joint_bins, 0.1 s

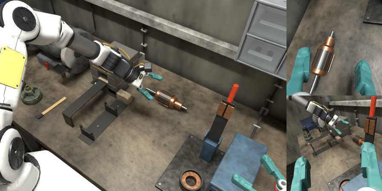R joints 69 37 25 124 -120 -83 -153, 371 -238 303, 41 91 -7, 91 -41 -3, 72. L joints 39 60 36 95 -135 -26 -155, 569 137 158, 42 -63 -65, -88 -12 -46, 63. Torso joints 790. Camera 37 -188 813, 55 38 -75, 58 -82 0

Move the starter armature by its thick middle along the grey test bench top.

128 128 128 128 128 128 128 255 112 136 118 112 123 131 132 223 128
